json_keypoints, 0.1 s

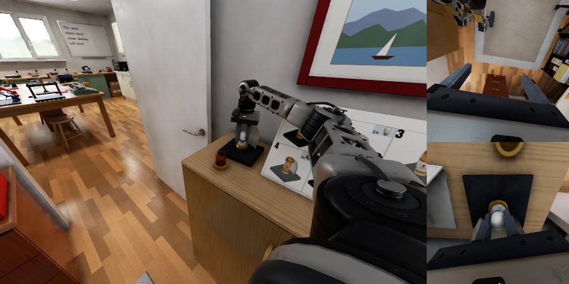R 418 -581 86, 1 0 -100, 93 36 1, 26. L 226 335 408, 0 0 -100, 0 100 0, 110. Base. Head -46 30. Camera 103 -65 401, 60 -62 -50, -72 -70 0
{"right": {"points": [417.4, -580.3, 206.0, 396.9, -588.9, 85.9, 439.8, -572.2, 86.2]}, "left": {"points": [225.8, 335.3, 528.3, 225.8, 400.2, 408.3, 225.9, 270.2, 408.3]}, "base": [0.0, 0.0, 0.000], "head": [-0.800, 0.524]}

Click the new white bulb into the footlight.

{"right": {"points": [417.3, -580.3, 204.2, 398.9, -587.9, 84.1, 437.2, -573.0, 84.3]}, "left": {"points": [225.5, 335.5, 528.4, 225.5, 400.4, 408.3, 225.6, 270.4, 408.4]}, "base": [-0.2, 0.0, 0.000]}
